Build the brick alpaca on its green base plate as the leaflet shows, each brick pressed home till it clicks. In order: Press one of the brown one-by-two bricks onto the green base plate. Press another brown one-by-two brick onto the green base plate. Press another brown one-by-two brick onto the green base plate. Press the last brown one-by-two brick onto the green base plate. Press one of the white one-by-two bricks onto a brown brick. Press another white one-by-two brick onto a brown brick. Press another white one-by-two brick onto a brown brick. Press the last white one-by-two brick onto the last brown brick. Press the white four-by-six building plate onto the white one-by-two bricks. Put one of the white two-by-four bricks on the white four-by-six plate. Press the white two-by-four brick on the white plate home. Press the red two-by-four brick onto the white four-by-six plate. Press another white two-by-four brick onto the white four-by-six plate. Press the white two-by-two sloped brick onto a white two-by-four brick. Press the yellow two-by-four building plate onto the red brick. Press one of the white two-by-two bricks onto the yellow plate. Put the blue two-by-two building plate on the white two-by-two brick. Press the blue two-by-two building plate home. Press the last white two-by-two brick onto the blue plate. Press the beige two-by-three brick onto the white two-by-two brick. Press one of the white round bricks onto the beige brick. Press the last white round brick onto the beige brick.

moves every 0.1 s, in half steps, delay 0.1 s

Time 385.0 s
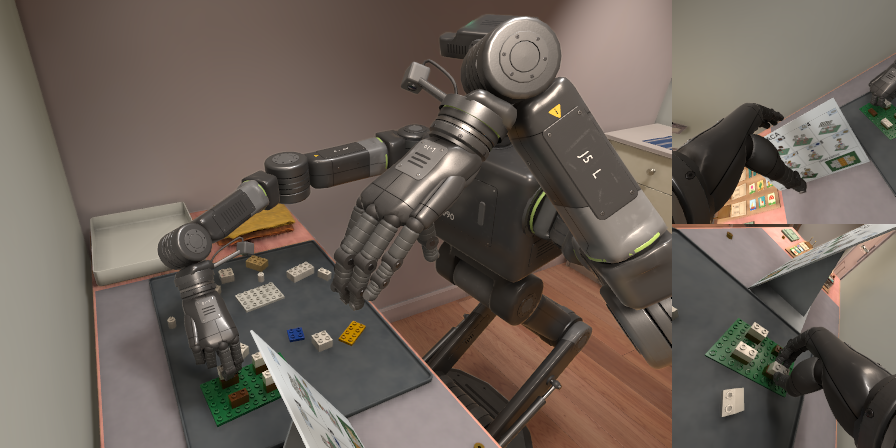C529 R455653390503600499553497415010t515534624i523559625m507559625r490543555l478542551e475599477 L514568345500600500584500554096t515512623i521394624m504394625r487393622l472396602e587575339

R500506503
R500508503
R502510504
R500514503
R500512503
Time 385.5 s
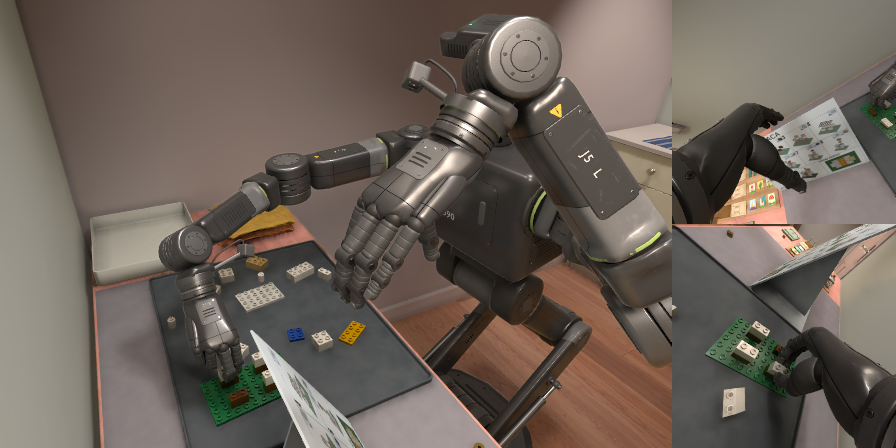C529 R455654390503600498552497415010t515534624i523559625m507559625r490543555l478542551e475600477 L514567345500600500584500554096t515512623i521394624m504394625r487393622l472396602e587575339

R502512504
hold
hold
R500504503t501516494i499492497m499493497
R500498503t500506498i500497499m500497499
Rt500499500i500501500m500501500
